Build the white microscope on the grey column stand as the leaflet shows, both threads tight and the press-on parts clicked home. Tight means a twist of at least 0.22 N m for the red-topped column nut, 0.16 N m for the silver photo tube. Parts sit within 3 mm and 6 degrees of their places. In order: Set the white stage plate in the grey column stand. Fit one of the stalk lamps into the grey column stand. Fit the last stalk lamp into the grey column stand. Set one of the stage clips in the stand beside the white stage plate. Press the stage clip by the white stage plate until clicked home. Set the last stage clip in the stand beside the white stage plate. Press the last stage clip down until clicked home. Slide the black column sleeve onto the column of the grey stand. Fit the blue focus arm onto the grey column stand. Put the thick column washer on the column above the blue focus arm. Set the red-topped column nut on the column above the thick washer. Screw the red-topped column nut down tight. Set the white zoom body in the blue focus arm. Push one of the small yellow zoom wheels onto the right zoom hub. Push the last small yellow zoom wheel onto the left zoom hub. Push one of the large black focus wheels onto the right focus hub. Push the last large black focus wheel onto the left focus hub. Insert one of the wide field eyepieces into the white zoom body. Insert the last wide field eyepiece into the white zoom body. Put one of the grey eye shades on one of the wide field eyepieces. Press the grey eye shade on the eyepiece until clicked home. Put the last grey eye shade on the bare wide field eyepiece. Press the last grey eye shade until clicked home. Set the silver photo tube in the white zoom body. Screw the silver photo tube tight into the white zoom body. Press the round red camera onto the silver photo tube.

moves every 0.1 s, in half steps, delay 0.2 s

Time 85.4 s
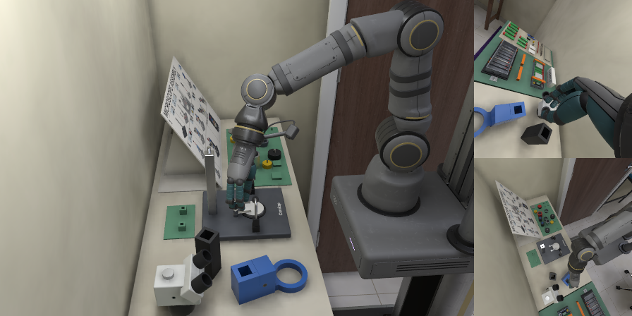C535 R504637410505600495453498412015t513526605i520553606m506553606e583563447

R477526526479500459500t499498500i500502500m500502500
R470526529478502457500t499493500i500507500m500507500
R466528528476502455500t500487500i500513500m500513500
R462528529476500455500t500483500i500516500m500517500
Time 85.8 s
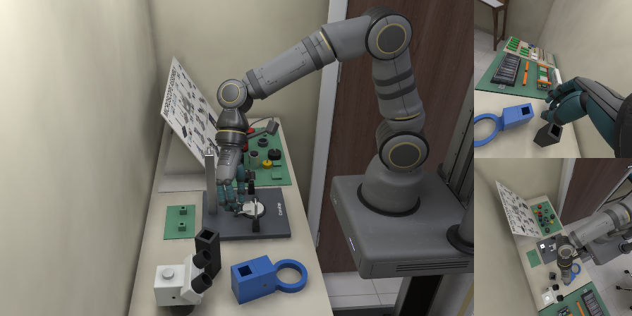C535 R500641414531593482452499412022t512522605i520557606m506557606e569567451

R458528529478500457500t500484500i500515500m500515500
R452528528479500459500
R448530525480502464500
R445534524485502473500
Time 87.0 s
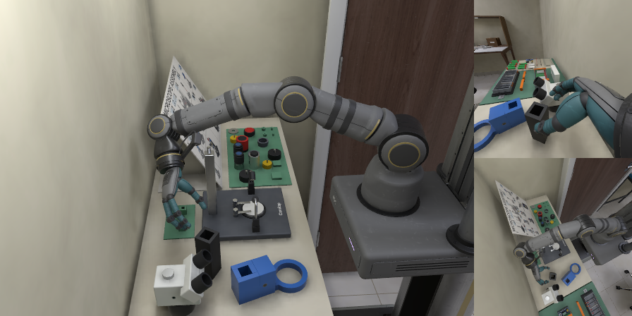C535 R476658422562570466452500412058t512504605i520574606m506574606e533607458

R512518490
R511512494
hold
hold
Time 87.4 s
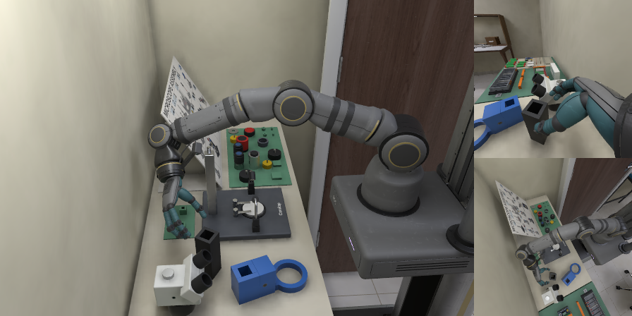C535 R478662420562571466452500413058t512504605i520574606m506574606e533606458

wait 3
R500498500
R500496500
hold
R500498500
hold
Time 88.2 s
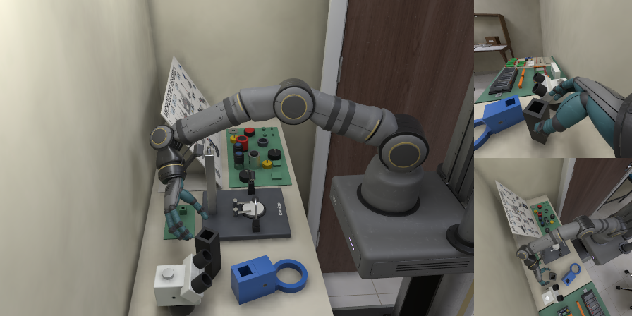C535 R478662420562571466451500413058t512504605i520574606m506574606e534606458

hold
R511514494
R523530486t500501500m500497500
R532540480t500506500i500494500m500492500
R534538482t500510500i500490500m500488500
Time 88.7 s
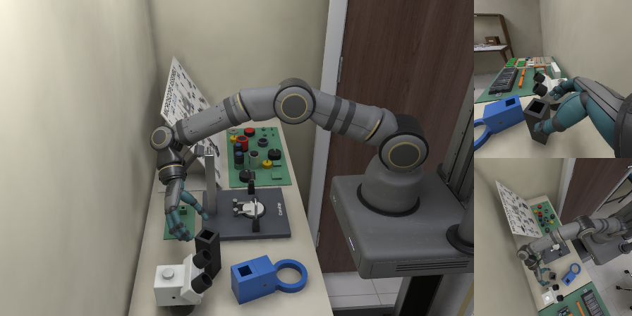C535 R480665418562571465451500413057t512504605i520574606m506573606e534605458

R525524488502500500500t500510500m500488500
Rt500509500i500490500m500494500
R502502498t500508500m500501500
Rt500501499i500497499m500496499
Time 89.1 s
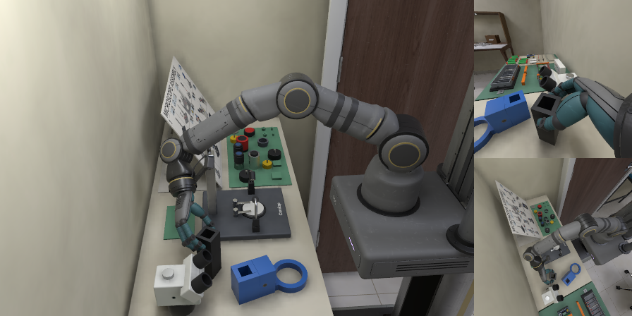C535 R484669416562571466451500413038t513513605i520564606m506563606e535602458

Rt501510498i499494498m499491497
Rt501519495i499489497m499486495
Rt502524494i499489498m499487496
Rt502525493i499488497m500486496
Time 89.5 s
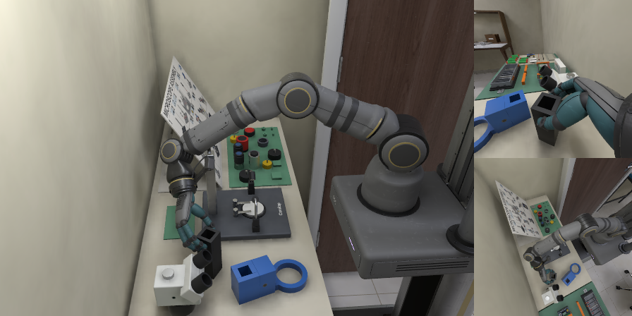C535 R484669416562571466451501413035t513513605i520561605m505561605e535602458

hold
Rt501524494
hold
hold
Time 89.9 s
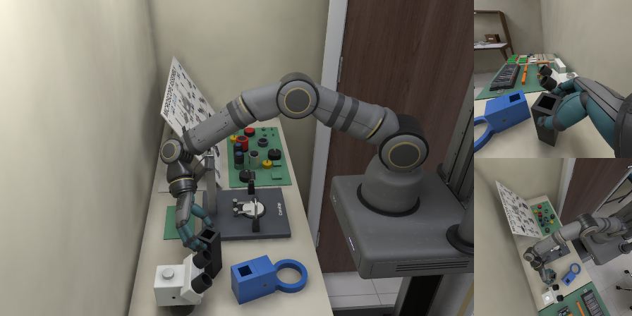C535 R484669416562571466451501413034t513514604i520561605m506560605e535602458

hold
R501468504500504502500
R500434508502510502500
R501390525505522505500
R504364544507532507500
R504350566509540508500
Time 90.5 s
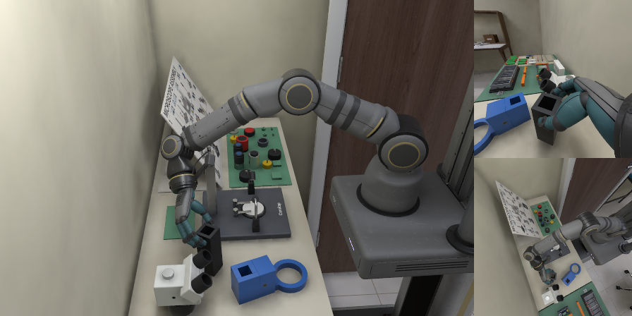C535 R484663417560572464448501414034t512514604i520561605m506561605e539594459

R505348578507544507500
R504352586505548505500
R504358594503550505500
R503364600500552502500
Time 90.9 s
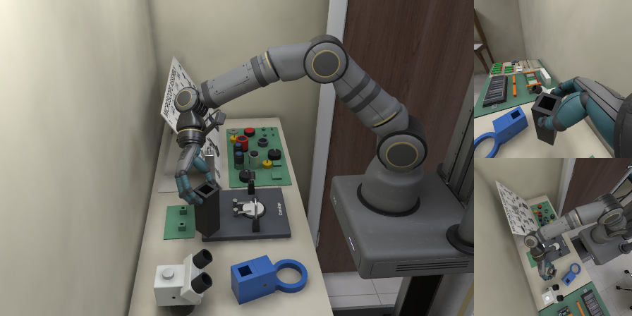C535 R484637428546576455429501430034t512514604i520561605m506561605e555577461

R504370609498556502500
R505382615492562500500
R506400617490564498500
R505446601487560495500
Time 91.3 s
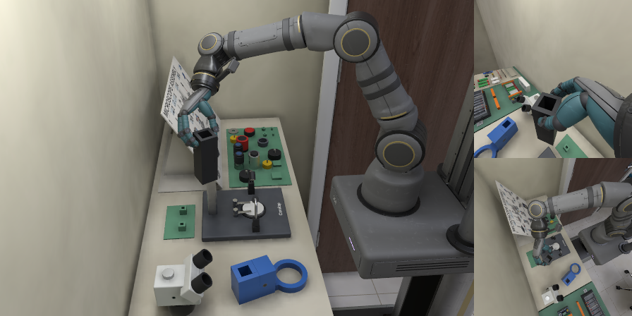C535 R484613445527577442410500457034t512514604i520561605m506561605e569569461

R504494576487550495500
R502538543491534496500
R501556518
R499544504498506500500
